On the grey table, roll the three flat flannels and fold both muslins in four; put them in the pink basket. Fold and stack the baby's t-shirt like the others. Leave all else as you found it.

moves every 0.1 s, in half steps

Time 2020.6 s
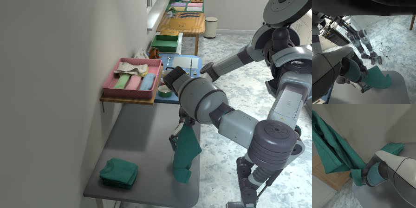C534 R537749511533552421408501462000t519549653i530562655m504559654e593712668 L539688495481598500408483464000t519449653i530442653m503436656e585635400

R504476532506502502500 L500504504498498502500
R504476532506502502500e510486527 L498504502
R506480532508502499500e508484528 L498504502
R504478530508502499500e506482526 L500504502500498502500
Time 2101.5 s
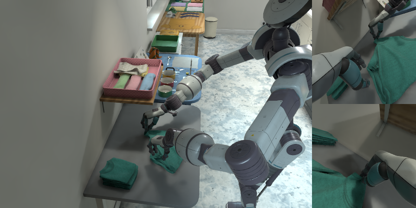C534 R483778594467593483407466491000t518550653i530560654m504560654e603705685 L504765524496600504575506434046t521475653i530409655m505409654e576665411

L503518542502472504500
L503524538500476502500
L502524536500480502500
L502524536500480502500
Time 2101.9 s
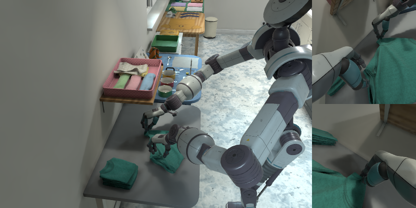C534 R483778593467593483407465491000t518550653i530560654m504560654e603705685 L504769531495600504585507447046t521475653i530409655m505409654e574675416

L502524536500480502500
L502524536498480502500
L502524536498482502500
L502524532498482500500
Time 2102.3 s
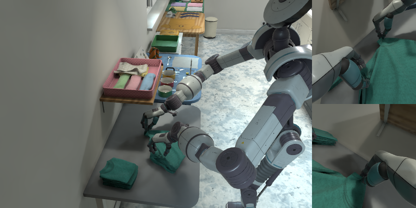C534 R483778594467593483407466491000t518550653i530560654m504560654e603705685 L504774538494600503591507459046t521475653i530409655m505409654e573684422

L499516520500488500500e490522523
hold
L500500500
hold
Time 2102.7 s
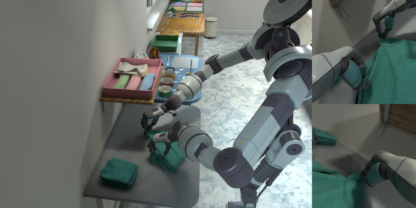C534 R483778593467593483407465491000t518550653i530560654m504560654e603705685 L504775540494600503593507463046t521475653i530409655m505409654e571687425

hold
hold
L500512500
L500524500
L500528500
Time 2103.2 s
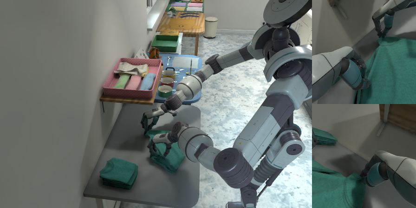C534 R483778594467593483407466491000t518550653i530560654m504560654e603705685 L504778540494600503593507463046t521475653i530409655m505409654e572688426

L500522500
hold
hold
hold
